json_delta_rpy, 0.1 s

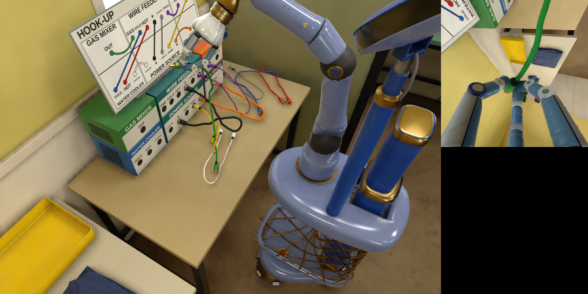R 451 243 1401, 41 58 -71, -82 57 -1, 9, tips 0 -18 149, 6 8 146, -4 9 146. Base. Camera -36 810 1911, 36 -53 -76, -85 -52 -4

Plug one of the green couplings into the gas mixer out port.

{"arm": {"position": {"x": -6.6, "y": 1.6, "z": 7.1}, "rotation": {"roll": 2.1, "pitch": -1.1, "yaw": 1.5}, "grip": 0.29}}
